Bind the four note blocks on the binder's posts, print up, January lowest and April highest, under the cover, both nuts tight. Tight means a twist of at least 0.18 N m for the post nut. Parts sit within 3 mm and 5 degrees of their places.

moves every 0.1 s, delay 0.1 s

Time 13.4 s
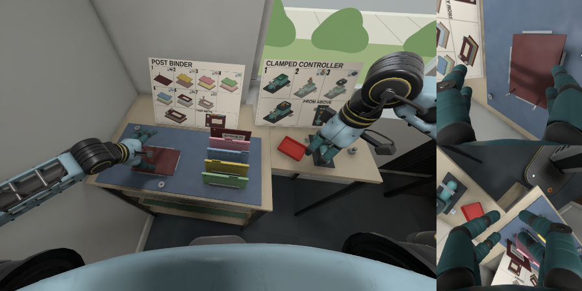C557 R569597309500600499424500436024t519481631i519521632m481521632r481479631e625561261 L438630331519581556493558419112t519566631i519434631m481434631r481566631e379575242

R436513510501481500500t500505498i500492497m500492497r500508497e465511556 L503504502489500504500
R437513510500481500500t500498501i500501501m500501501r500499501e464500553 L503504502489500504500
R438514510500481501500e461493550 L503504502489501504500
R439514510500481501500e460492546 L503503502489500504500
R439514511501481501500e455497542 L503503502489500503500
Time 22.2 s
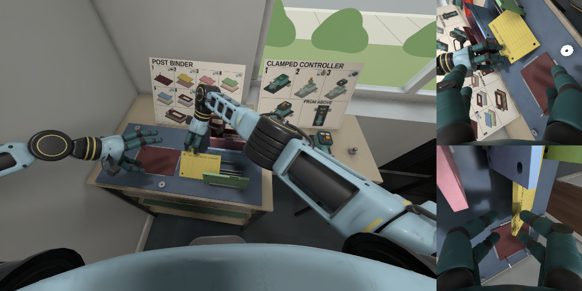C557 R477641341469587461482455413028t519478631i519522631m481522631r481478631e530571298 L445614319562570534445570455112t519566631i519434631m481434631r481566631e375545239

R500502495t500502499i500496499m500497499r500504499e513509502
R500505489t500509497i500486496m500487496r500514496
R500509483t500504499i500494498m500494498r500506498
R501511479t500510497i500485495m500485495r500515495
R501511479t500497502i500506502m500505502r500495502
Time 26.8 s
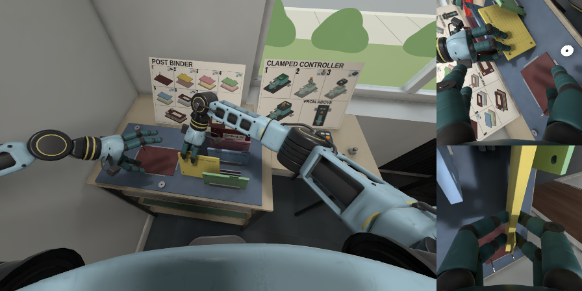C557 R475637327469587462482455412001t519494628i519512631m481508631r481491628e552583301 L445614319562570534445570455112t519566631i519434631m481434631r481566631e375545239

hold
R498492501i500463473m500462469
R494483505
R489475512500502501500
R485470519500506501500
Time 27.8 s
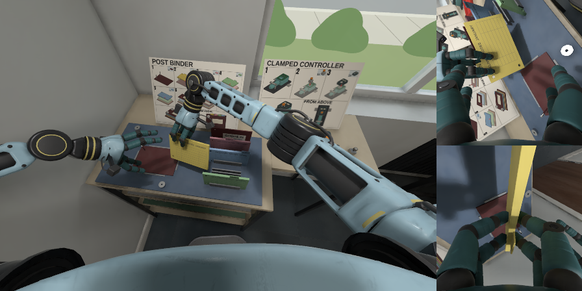C557 R467623339459585468468453418001t519494628i519512631m481508631r481491628e545574303 L445614319562570534445570455112t519566631i519434631m481434631r481566631e375545239

R504488506500522506500e530516499 L509498496503503498500
R508490501500522506500 L515497494505506496500
R509491498500522506500 L519496493507508495500
R509491497499522506500t500519490i500463472m500461466r500526486 L523496491509510493500
R509491497499522506500 L527496490510511492500
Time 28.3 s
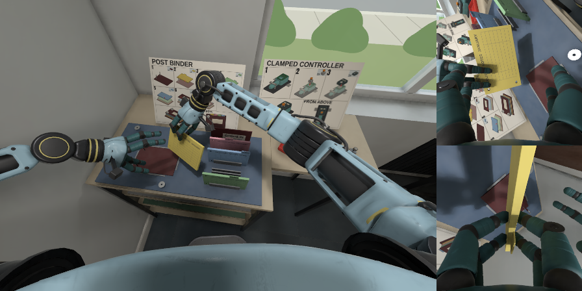C557 R468619342444581485446450432001t519494628i519512631m481508631r481491628e559581302 L450613317568565534446576464112t519566631i519434631m481434631r481566631e375547239

R509492497499522506500 L531499491510511492500
R508492497499522506500 L533503495508510493500
R508492496499521506500 L532508500506507495500
R508492497499520506500 L529512504
R507493497499517505500 L525513506
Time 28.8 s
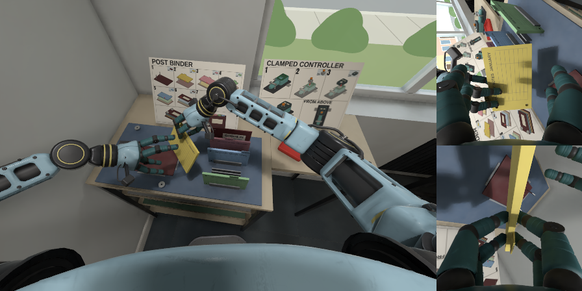C557 R470616342436577501434445449001t519494628i519512631m481508631r481490628e568585300 L461614315577555531449584479112t519566631i519434631m481434631r481566631e375559239

R505494498499513504500 L520511505
R504496498500508503500 L513507503
Rt500518490i500462471m500461465r500525486 L507503501
hold
hold
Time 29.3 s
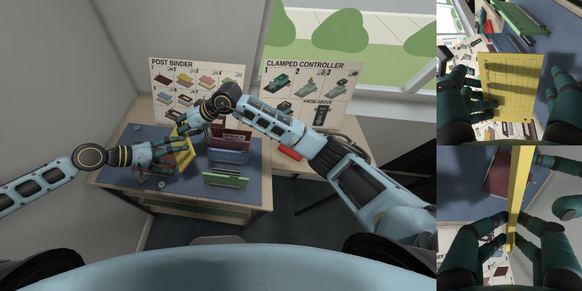C557 R471614341433574510429442459001t519494628i519511631m481508631r481490628e573587297 L467618317578554531450584480112t519566631i519434631m481434631r481566631e378572241

hold
R501499499
hold
Rt500518491r500525487
L502499498
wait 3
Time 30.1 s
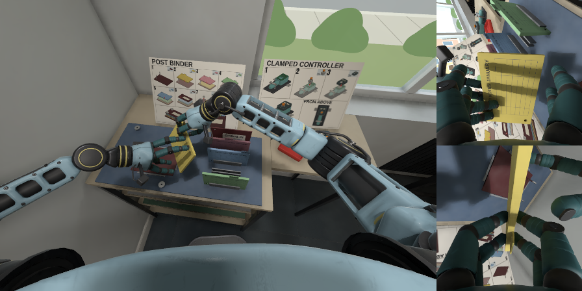C557 R471614341433574510429442459001t519494629i519511631m481508631r481490628e573588297 L467618317578554531450584480112t519566631i519434631m481434631r481566631e378572241

L505502500500500503500
Rm500461464r500525487 L510505502500499506500
L515508505500499506500
L516509506500499505500
L513507505
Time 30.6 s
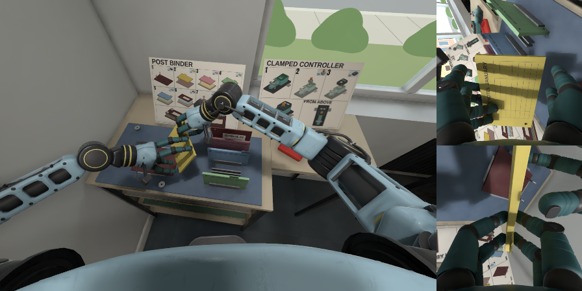C557 R471614341433574510429442459001t519493629i519511631m481507631r481490628e573588297 L470620318575558532446581479112t519566631i519434631m481434631r481566631e381577244

hold
hold
L501500499500500501500
hold
hold
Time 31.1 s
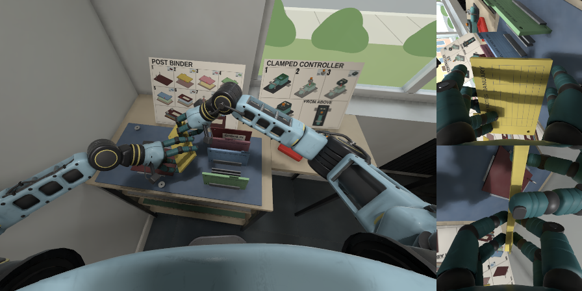C557 R471614341433574510429442459001t519493629i519511631m481507631r481490629e573588297 L473621319574560532444580479112t519566631i519434631m481434631r481566631e382579245

hold
Lt500495500i500505500m500505500r500495500
Rt500518492i500462470m500461464r500525488
Lt500495500i500505500m500505500r500495500
Lt500495500i500505500m500505500r500496500
Rt500520490i500464471r500527486 Lt500501500i500505500m500505500r500498500
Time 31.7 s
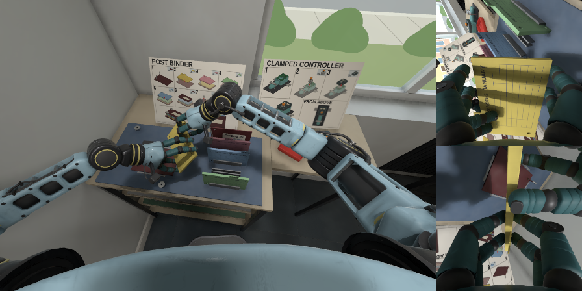C557 R471614341433574510429442459001t519492630i519510630m481506630r481489629e573588297 L472621320574560532444580479107t519561631i519439631m481439631r481562631e382579245

Lt500501500i500504500m500504500r500501500
Li500504500m500504500
Li500504500m500504500
Rt500522488m500463466r500529484 Li500504500m500504500
Li500504500m500504500
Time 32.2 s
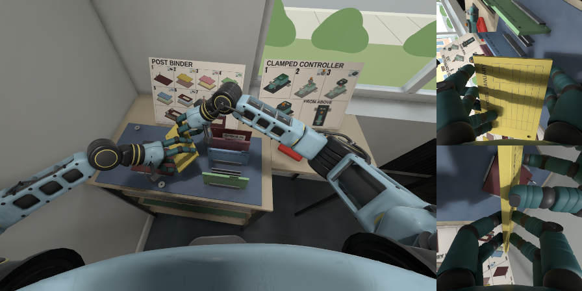C557 R471614341433574510429442459001t519491631i519509630m481505629r481488630e573588297 L472621320574560532444580479100t519561631i519445631m481445631r481562631e382579245

Li500504500m500504500
Li500504500m500504500
Li500504500m500504500
Li500504500m500505500
Li500504500m500505500
Li500504500m500505500
Li500504500m500505500
R501499499499501500500 Li500504500m500505500
Li500504500m500505500
